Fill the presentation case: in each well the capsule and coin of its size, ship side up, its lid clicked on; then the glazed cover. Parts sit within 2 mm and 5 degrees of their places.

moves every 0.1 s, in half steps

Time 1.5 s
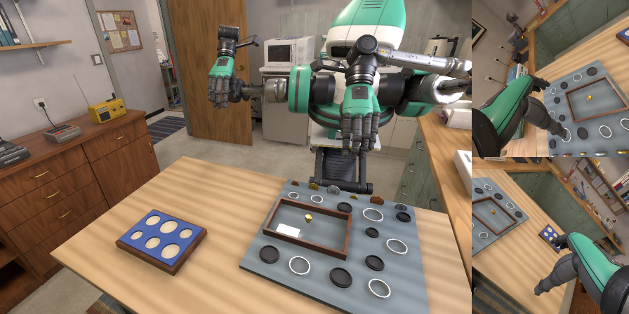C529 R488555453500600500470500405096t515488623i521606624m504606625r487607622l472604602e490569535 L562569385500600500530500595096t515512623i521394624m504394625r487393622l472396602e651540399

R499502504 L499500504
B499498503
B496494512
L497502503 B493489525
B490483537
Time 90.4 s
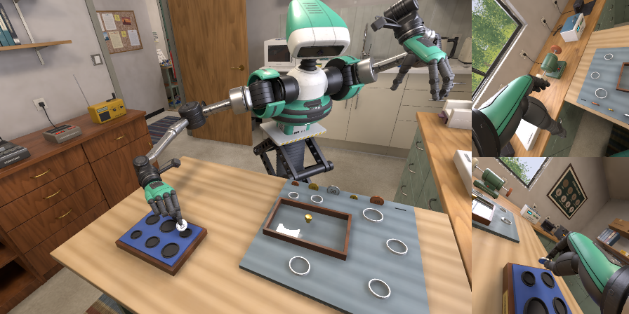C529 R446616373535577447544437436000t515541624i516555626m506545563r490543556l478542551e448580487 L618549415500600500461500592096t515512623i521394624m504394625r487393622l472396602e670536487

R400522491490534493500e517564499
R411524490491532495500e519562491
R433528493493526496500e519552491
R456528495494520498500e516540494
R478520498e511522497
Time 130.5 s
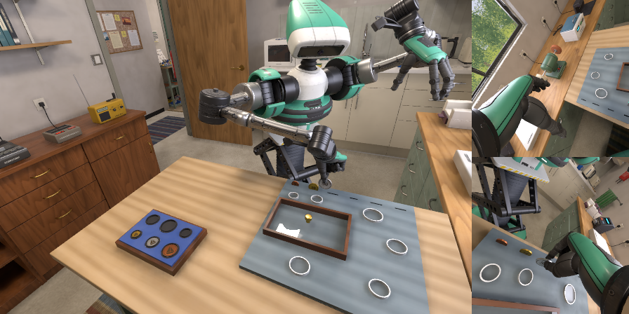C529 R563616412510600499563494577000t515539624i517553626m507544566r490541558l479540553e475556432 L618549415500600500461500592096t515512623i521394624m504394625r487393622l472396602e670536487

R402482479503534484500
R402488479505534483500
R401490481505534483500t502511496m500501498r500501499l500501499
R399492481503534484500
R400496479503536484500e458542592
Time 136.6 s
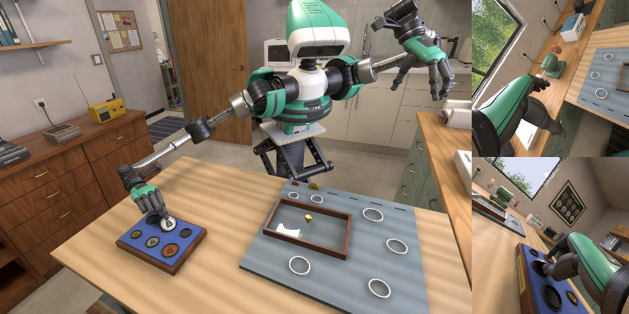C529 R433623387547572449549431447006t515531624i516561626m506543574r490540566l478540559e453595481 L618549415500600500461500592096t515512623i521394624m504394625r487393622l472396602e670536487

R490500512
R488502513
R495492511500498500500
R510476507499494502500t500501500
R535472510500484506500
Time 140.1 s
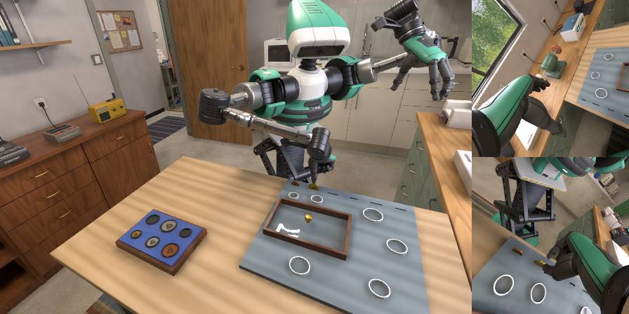C529 R560623423500600500548500588005t515532624i516561625m506543574r490540566l479539560e478555430 L618549415500600500461500592096t515512623i521394624m504394625r487393622l472396602e670536487

R500502500
hold
hold
hold
R498516499
R498530501
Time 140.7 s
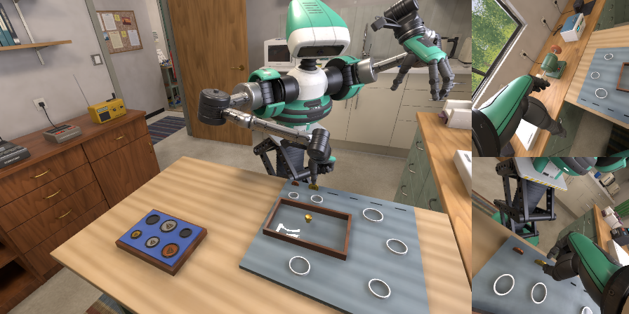C529 R560625423500600500548500588005t515532624i516561625m506543574r490540566l479539560e478555430 L618549415500600500461500592096t515512623i521394624m504394625r487393622l472396602e670536487

R498532501
R498524499
R498514499
R499506502
hold
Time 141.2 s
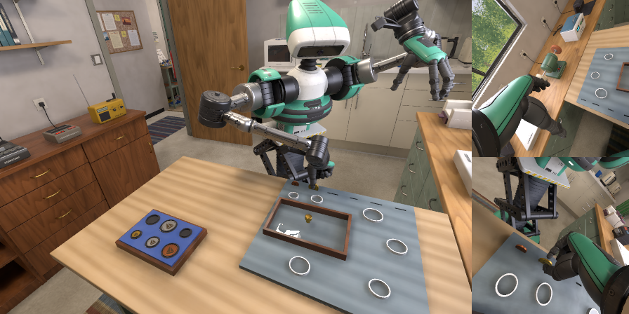C529 R560629423500600500548500588005t515532624i516561625m506543574r490540566l479539560e478557429 L618549415500600500461500592096t515512623i521394624m504394625r487393622l472396602e670536487

hold
R500502500
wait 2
Rt500505500i500497500
hold
Rt500505500i500496500
Rt500505500i500496500
Rt500505500i500496500
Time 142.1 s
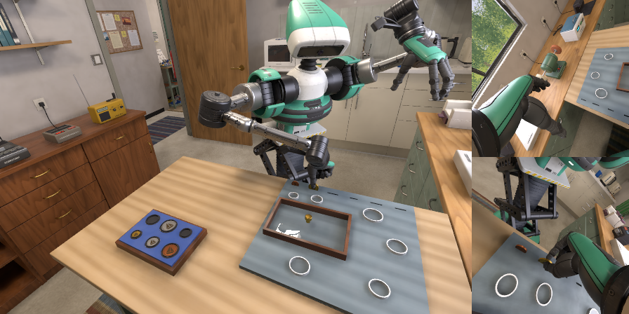C529 R560629423500600500548500588000t515538625i516557625m506543574r490540566l479539560e478557429 L618549415500600500461500592096t515512623i521394624m504394625r487393622l472396602e670536487

Rt500505500i500496500
Rt500503499i500498499
Rt501507497i501493497m500500499r500500499l500500499
Rt501511496i502489496m500500497r500500497l501500497
Rt501511496i502489496
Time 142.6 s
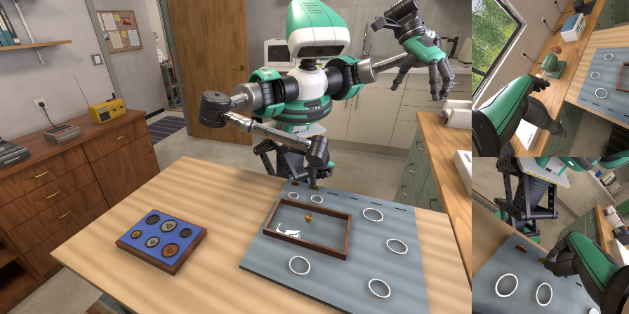C529 R560629423500600500548500588000t515540624i516555625m506544573r490540565l479539558e478557429 L618549415500600500461500592096t515512623i521394624m504394625r487393622l472396602e670536487

R500500500t501511496m500500497r500500497l501501497
R500496500m500500497r500500497
R498482499m500500497l500500498
R496462499501502498500m500500497r500500497l500500498
R475456495500512494500
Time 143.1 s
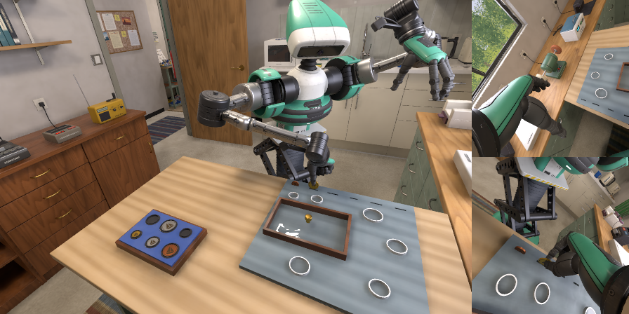C529 R559625423500600500549500587000t515541624i516555625m506544568r490540560l479540554e477556430 L618549415500600500461500592096t515512623i521394624m504394625r487393622l472396602e670536487

R441464489500524487500m500500497r500501497l500501498
R417478484501532484500
R408488481503534484500m500500497r500501498l500501498
R408492481502536486500
R410494481502536486500
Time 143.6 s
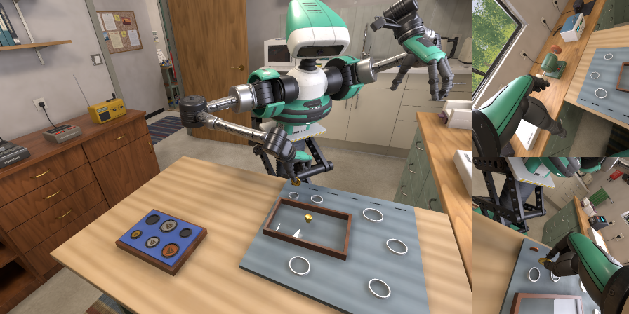C529 R541618419513599499568492573000t515541624i516555625m506544565r490541557l478541552e456565453 L618549415500600500462500592096t515512623i521394624m504394625r487393622l472396602e670536487

R410496481501534484500m500501498r500501499l500501499e457548602
R408496481501534484500e469550597
R410498481503534484500e480546588
R408500481502534486500e489540578
R408500481502536486500
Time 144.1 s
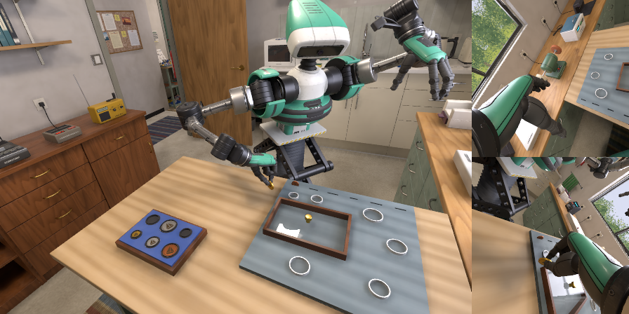C529 R515617414528596493587478545000t515541624i516555625m507545562r490542556l478542551e448578478 L618549415500600500461500592096t515512623i521394624m504394625r487393622l472396602e670536487

R410500481502536486500
R410502481500534485500
R408504481501534484500
R408504481503534484500
R410502481503536484500e506520529
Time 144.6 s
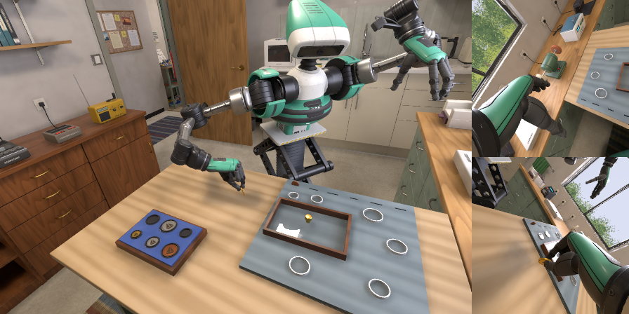C529 R490616409539591483592463515000t515541624i516555625m507545562r490542556l478542551e448583492 L618549415500600500461500592096t515512623i521394624m504394625r487393622l472396602e670536487

R410504481500536485500e507522525
R409504483500536485500e507520519
R409504483500534485500
R410504481501534484500
R410506481503536484500
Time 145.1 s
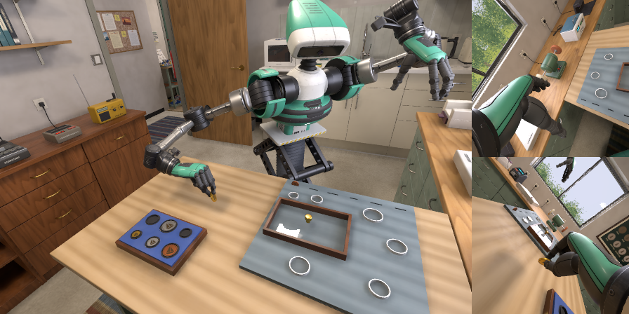C529 R466617404545584470585449485000t515541624i516555625m507545562r490542556l478542551e450588496 L618549415500600500461500592096t515512623i521394624m504394625r487393622l472396602e670536487

R410506481502536486500
R409508483500536485500
R411508484500536485500
R411508482500536485500e504516480
R410508481500536485500e506520473
